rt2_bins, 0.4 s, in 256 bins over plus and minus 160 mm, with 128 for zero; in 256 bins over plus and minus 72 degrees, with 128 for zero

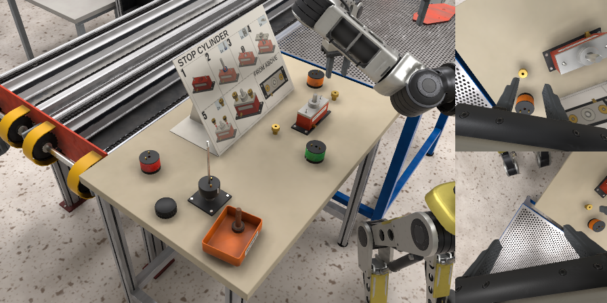R 402 -32 1092, 0 0 -100, 0 100 0, 110. L 439 234 918, -1 1 -100, -10 100 1, 42. Base. Camera -681 773 1699, 72 -12 -68, -17 -99 0

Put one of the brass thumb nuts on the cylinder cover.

0 128 128 128 128 128 128 0 137 117 96 128 128 143 157 128 128 128
